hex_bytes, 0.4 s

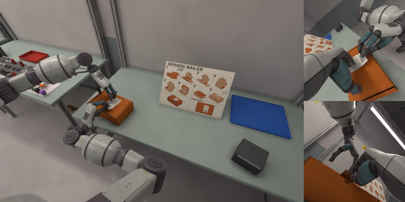R -316 663 631, 50 42 76, 18 -91 38, 0, tips 22 47 153, 30 64 154, 6 62 154. L -330 656 726, -7 100 7, -87 -10 49, 80, tips 21 -8 154, 30 -108 155, 6 -108 154. Base. Camera 772, -2 71 71, 100 3 0

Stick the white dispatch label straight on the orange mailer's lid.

800800800800800800FFF80080080080080080080080080080F7A482480D8107E753F800800800800800800800800800800800800
